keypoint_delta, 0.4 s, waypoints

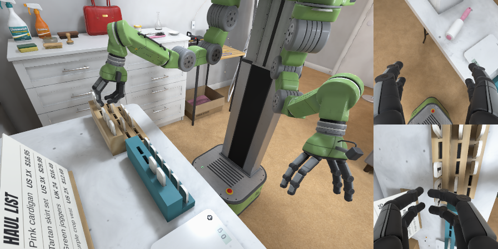R -281 407 672, -26 95 -19, 78 32 53, 9, tips 18 -32 147, 18 -7 134, -18 -7 134, -18 -31 147. L 359 424 309, -8 88 -47, -100 -8 4, 126, tips 18 74 147, 18 -74 147, -18 -74 147, -18 74 147. Base. Camera 611, 3 60 80, 100 -6 0

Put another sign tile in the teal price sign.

R500577497495497498502500503t500500500i500500500m500500500r500500500 L500500500 B500500500
